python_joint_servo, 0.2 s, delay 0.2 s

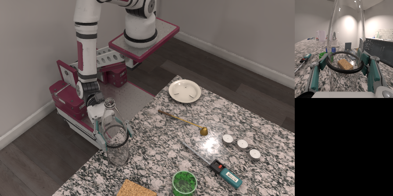R joints 79 51 8 106 124 71 14, 621 -575 1050, 92 -38 -1, -38 -92 3, 80. Torso joints 441. Camera 986 -895 1752, -41 54 -74, 79 61 0
arm.servo_j([1.381, 0.894, 0.132, 1.846, 2.168, 1.243, 0.240])
arm.gripper.move(0.080)
torso.move(0.441)

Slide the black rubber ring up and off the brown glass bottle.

arm.servo_j([1.382, 0.892, 0.134, 1.847, 2.167, 1.239, 0.252])
arm.gripper.move(0.095)
